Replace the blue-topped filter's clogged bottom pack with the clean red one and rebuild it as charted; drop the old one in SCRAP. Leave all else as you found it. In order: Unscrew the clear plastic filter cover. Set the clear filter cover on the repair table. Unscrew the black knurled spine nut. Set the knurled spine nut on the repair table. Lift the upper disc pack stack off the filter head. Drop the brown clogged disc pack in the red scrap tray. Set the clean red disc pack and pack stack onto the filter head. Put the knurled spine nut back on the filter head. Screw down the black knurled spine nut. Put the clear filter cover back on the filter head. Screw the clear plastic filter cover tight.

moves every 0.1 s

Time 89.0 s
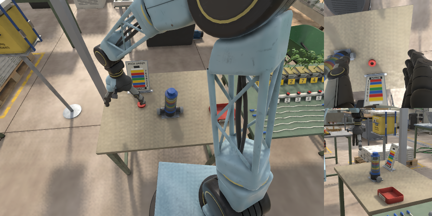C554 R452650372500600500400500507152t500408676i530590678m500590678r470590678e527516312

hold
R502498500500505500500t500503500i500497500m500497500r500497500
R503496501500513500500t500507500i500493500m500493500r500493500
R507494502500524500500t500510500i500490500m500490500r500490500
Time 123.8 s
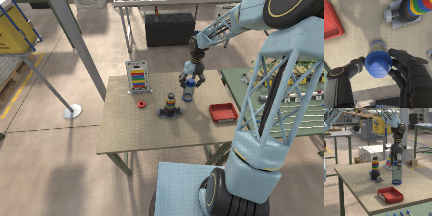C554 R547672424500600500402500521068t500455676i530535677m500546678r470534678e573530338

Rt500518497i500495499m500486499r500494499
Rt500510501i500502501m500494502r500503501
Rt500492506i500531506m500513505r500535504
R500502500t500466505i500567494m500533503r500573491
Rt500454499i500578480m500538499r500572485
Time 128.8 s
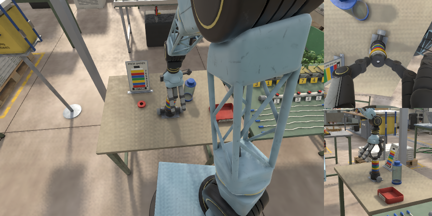C554 R514660391500600500527500404035t500470676i530622659m500528678r470625657e526513307

Rt500501500m500498499
Rt500505498i500500499m500489496r500496504
Rt500511495i500497503m500479491r500493506
Rt500515494i500493505m500474489r500493506
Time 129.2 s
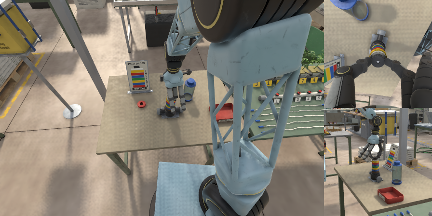C554 R514661391500600500527500404031t500472676i530619662m500526678r470622660e525514307

Ri500493505m500475490r500492506
Rt500516495i500492506m500473490r500492506
R500499500500497500500i500492505r500492506
R500499500500481500500i500492505r500492505
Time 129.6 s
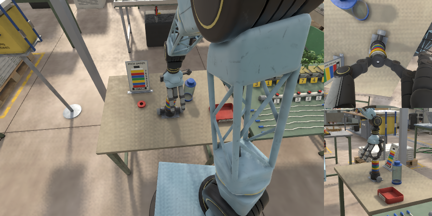C554 R514661391500600500529500404030t500472675i530610668m500526677r470612667e526514307

R500499500500465500500i500494504r500492505
R501499500500457500500i500493504m500474490r500493504
R500499500500455500500r500492504
R500499500500456500500i500497501
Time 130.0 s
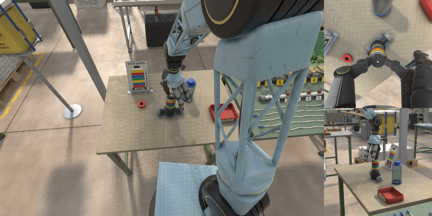C554 R514661391500600500578500438030t500472675i530602674m500525678r470603672e530513308

R501499500500456501500i500497501r500494503
R501499500499455501500i500497501r500494503
R501499500499455500500i500495502
R500499500500456500500
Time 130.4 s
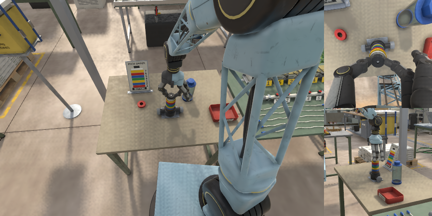C554 R514661391500600500600500501030t500472675i530598675m500525677r470596676e534513309

R500499500500456500500
R501499500500455500500
R501499500500455500500
R501499500500456500500
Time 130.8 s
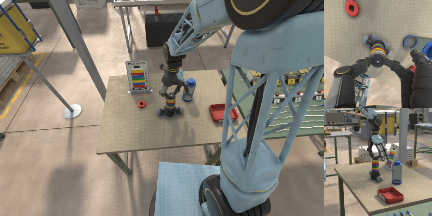C554 R514660391500600500577500564030t500472675i530596676m500525678r470595676e539513310

R501499500499456500500
R501499500499456500500
R501499500500456501500
R501499500500455501500
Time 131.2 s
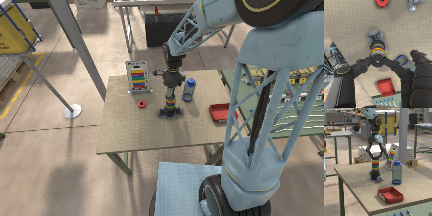C554 R514660391500600500520500598030t500472675i530596676m500525678r470595676e543513312

R501499500500455500500
R501499500500456500500
R501499500500456500500
R501499500500456500500
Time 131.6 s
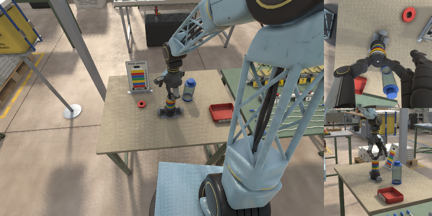C554 R514660391500600500454500589030t500472675i530596676m500525678r470595676e547513313

R501499500499456500500
R501499500499455500500
R501499500500455500500
R501499500500456500500
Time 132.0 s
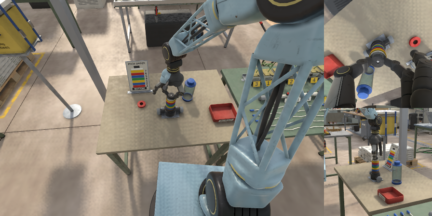C554 R514660391500600500408500539030t500472675i530596676m500525678r470595676e552513314

R501499500500456500500
R501499501500455500500
R501499501499455500500
R501499501499456500500
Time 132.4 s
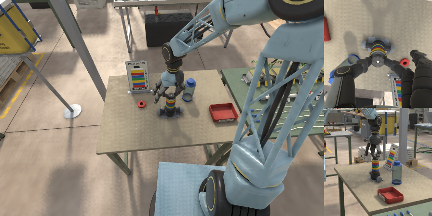C554 R514660391500600500404500472030t500472675i530596676m500525678r470595676e557514317

R501499501500455500500
R501499500500454500500
R500499500500454500500
R500499500500453500500
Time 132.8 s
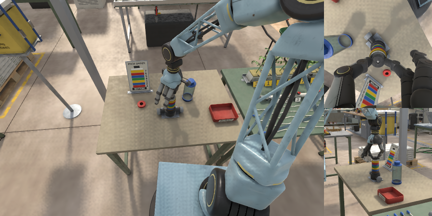C554 R514660391500600500444500417030t500472675i530596676m500525678r470595676e564516319

R500499500500453500500
R500499500499454500500
R500499500499454501500
R500500500500452501500
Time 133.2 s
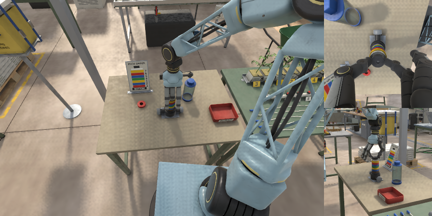C554 R514660391500600500512499401030t500472675i530596676m500525678r470595676e572519322

R500499500500456500500
R500499500500474500500
hold
hold
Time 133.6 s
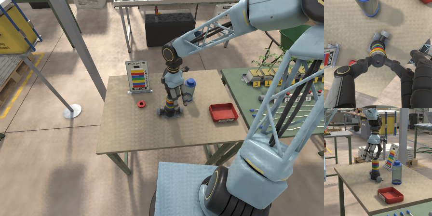C554 R514660391500600500552500414030t500472675i530596676m500525678r470595676e578521324

Ri500499501m500476491
Rt500508498i500499500m500488497
R500499500500500500500t500499500i500500499m500499500
Ri500501500m500501500
Rt500499500i500501500
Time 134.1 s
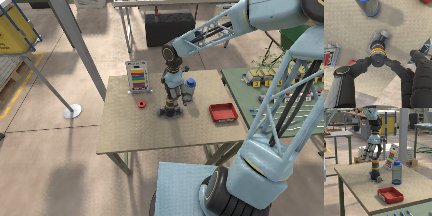C554 R514660391500600500551500414034t500470676i530596676m500528678r470595676e578521324

hold
R500500500500503500500t500499500m500501500
R500500500500521500500t500495500i500503498m500505500r500504498
R500500500500539500500t500494500i500516491r500516491
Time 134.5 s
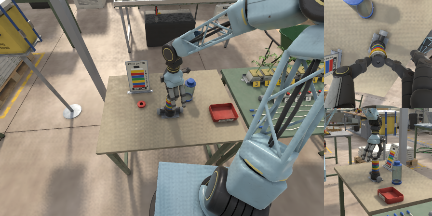C554 R514660391500600500532500405039t500468676i530597675m500530678r470597676e576521324

R500500499500547500500i500520489m500505499r500522487
R501500500500547500500t500498500i500519488m500502500r500519488
R501499500500546499500i500514490r500515489
R500499500500546499500i500506495m500499500r500509493
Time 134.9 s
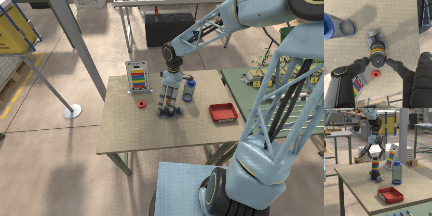C554 R514660391500600500461500408045t500465676i530618663m500533678r470620661e567517320

R499500500501547500500r500506495
R500500500501547500500i500505496
R501500500500546500500i500505496r500501499
R500500500500545500500
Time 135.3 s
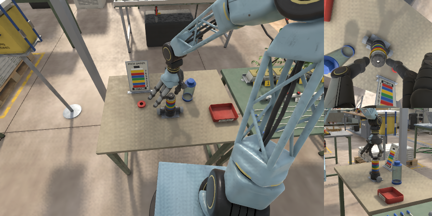C554 R514660391500600500410500456045t500465676i530623658m500533678r470623659e560515317

R500500500500544500500r500502498
R500499499500544500500i500502498
R500499499500544500500
R500500500500544499500r500503497
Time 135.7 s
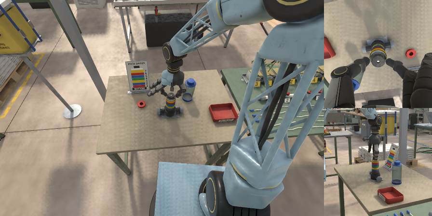C554 R514660391500600500402500522045t500465676i530623659m500533678r470623659e554514315

R500500500500544499500
R500500500500544500500
R501500500500544500500
R500500500500544500500
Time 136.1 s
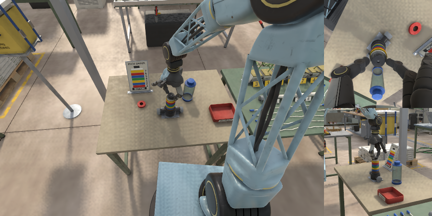C554 R514660391500600500438500578045t500465676i530623659m500533678r470623659e549513313

R499500500500545500500
R500499500500545500500
R500499500501544500500
R500500499501544500500
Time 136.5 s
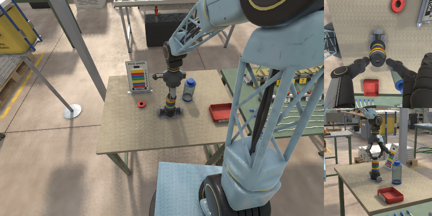C554 R514660391500600500502500600045t500465676i530623659m500533678r470623659e544513312

R500500499500544500500
R500500500500544500500
R500500501500544499500
R500500500500544499500
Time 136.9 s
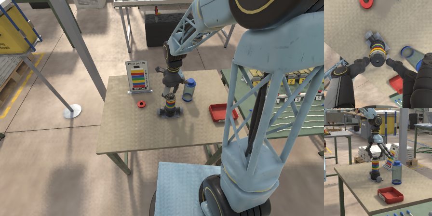C554 R514660391500600500564500576045t500465676i530623659m500533678r470623659e540512310

R500500500500544500500
R500500500500544500500
R500500500501544500500
R500500500501544500500
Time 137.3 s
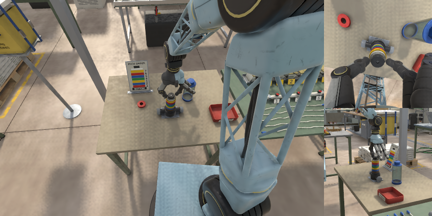C554 R514660391500600500598500519045t500465676i530623659m500533678r470623659e535512309

R501500499500544500500
R500500500500545500500
R500500500500545499500
R500500500500544499500e492501498
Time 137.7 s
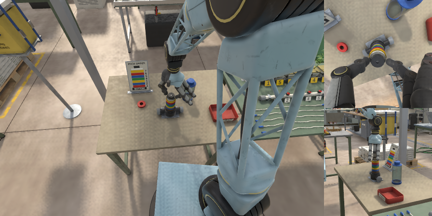C554 R514660391500600500588500452045t500465676i530623659m500533678r470623659e531513308

R500500500500544500500
R500500500500544500500
R500500500500544500500
R500500500500540500500
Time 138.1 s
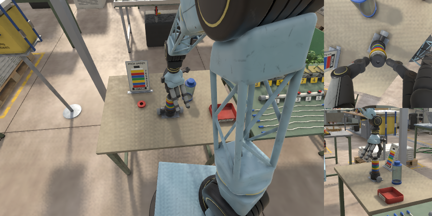C554 R514660391500600500539500408045t500465676i530623659m500533678r470623659e527513307

R501499500500523500500
R500499500500507499500
hold
hold
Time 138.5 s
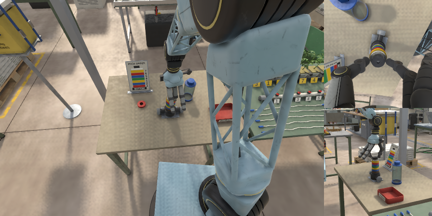C554 R514660391500600500526500404045t500465676i530623659m500533678r470623659e525513306

Rt500502500i500502498m500498500r500502498
Rt500506500m500495500e497500499
Rt500509500m500491500
R500500499500499500500t500511500m500489500e495501498
Rt500501500m500499500e495501498
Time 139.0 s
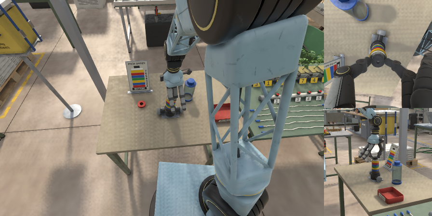C554 R514660391500600500527500404034t500470676i530622659m500528679r470622660e524514306

Rt500504498i500501499m500492497r500501499
Rt500509496i500497503m500484494r500497502
R500501500500497500500t500513495i500493506m500480492r500494505e505499501
R500500500500481500500i500491507m500481493r500493506
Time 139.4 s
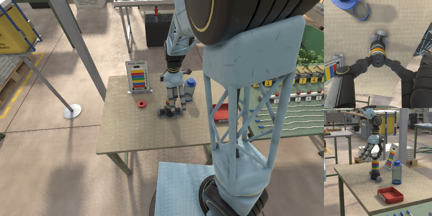C554 R514660391500600500529500404032t500471676i530619662m500526678r470616665e524514306

R500499500500465501500t500514496i500491506m500480493r500494504
R500499500500457501500i500493505r500495503
R500499500500455500500i500493504r500495503
R500500500500455500500i500492505r500493504
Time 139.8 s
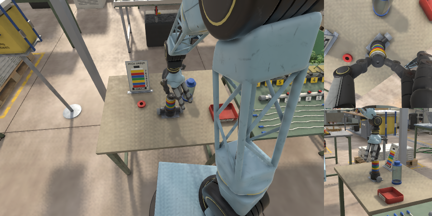C554 R514660391500600500578500438032t500471675i530609669m500526677r470609669e529513307

R500500500500456500500r500493504
R500499500500456500500i500494503r500493504
R500500500500456500500i500496502r500494503
R500500500500456500500
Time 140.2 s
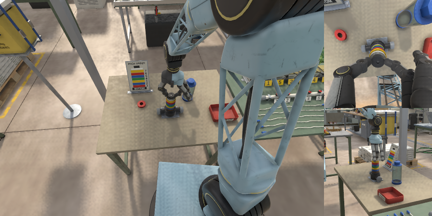C554 R514660391500600500600500501032t500471675i530601674m500526677r470601674e533513308

R501499499499455500500i500496502r500496502
R501500499499455500500
R501500500500456501500r500497501
R501500499500456501500
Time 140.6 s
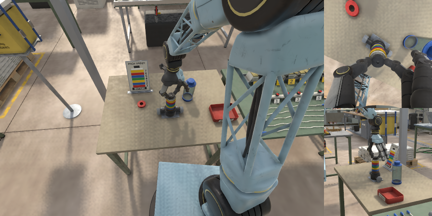C554 R514660391500600500577500564032t500471676i530597675m500526677r470597676e538512310

R501500499500455500500
R501500500499456500500i500498500r500499500
R501500500499456500500
R501500500500456500500
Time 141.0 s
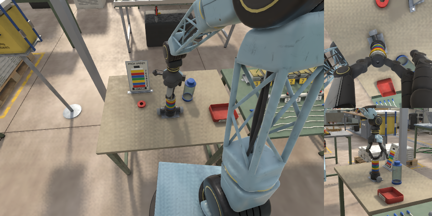C554 R513660391500600500520500598032t500471676i530595676m500526677r470595676e542512311

R501500500500455500500
R501500500500455500500
R501500500500456500500
R501500500499456500500
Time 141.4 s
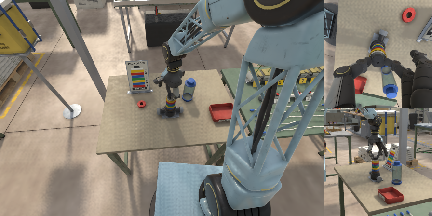C554 R513660391500600501453499588032t500471676i530595676m500526677r470595676e546512312

R501500500499456500500
R501500501500456500500
R501500501500455500500
R501500501499455500500
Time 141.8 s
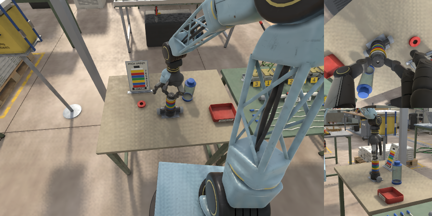C554 R514660391500600500408500539032t500471676i530595676m500526677r470595676e551513314

R501500501499456500500
R501500501500456500500
R501500501500456500500
R500500501500455500500
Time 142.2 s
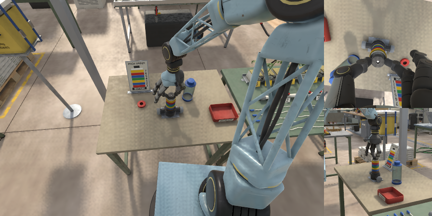C554 R514660391500600500404500473032t500471676i530595676m500527678r470595676e556514316

R500500501500454500500
R500500501500454500500
R500500501500454500500
R500500501500454500500
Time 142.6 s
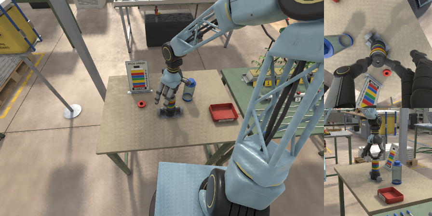C554 R514660391500600500444500417032t500472676i530595676m500527678r470595676e562515318

R500500501500454500500
R500500500500453500500
R499500500500453500500
R499500500499453500500
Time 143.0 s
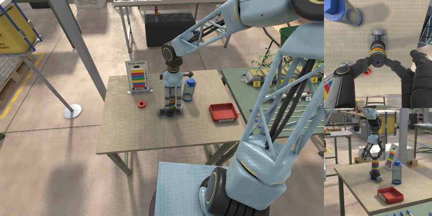C554 R514660391500600500513500401032t500472676i530595676m500527678r470595676e570518321

R500500500499457500500
R500500500500474501500
hold
R499500500500499500500
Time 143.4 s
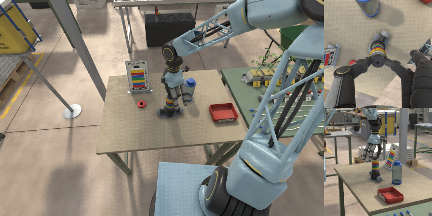C554 R514659391500600500551500414032t500471676i530595676m500527678r470595676e575520323

Rt500511497i500499501m500483495
Rt500508498m500488497e504502502
Rt500502499i500499500m500496499
Rt500499500i500500499m500500499e506503503
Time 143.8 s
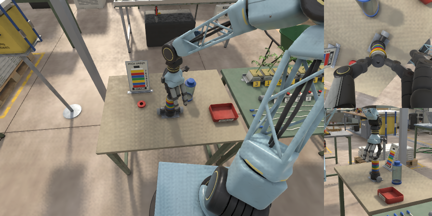C554 R514659391500600500552500414033t500471676i530594676m500528678r470595676e576521324

Ri500501499m500500499
Rt500499500m500500499
Rt500499500m500501500
R500500499500505500500t500496500m500502500
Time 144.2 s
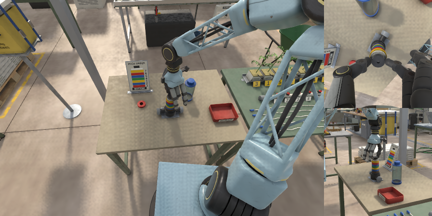C554 R514659391500600500552500414036t500470676i530595675m500529677r470595676e578521324

R501500500500523500500t500496500m500503501
R500500500500540500500m500502500
R500500500500547500500i500514493r500514493
R500500500500547500500i500520489m500501500r500517491
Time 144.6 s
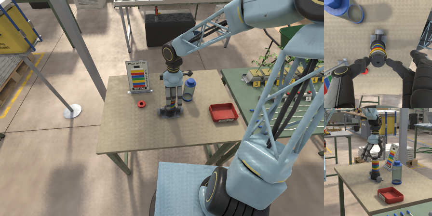C554 R514660391500600500503500400042t500466676i530598674m500532678r470597675e571518321

R501499500500546500500i500517490r500517490
R500499500500546499500i500516489r500516489
R500500500500546499500i500511492r500513490
R500500500500546500500i500509493r500510492
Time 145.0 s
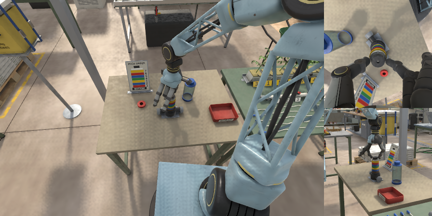C554 R514660391500600500437500422043t500466676i530620661m500532678r470619662e563516318

R501500500500546500500
R500500499500546500500
R499500500500545499500
R500499500500544499500r500501499
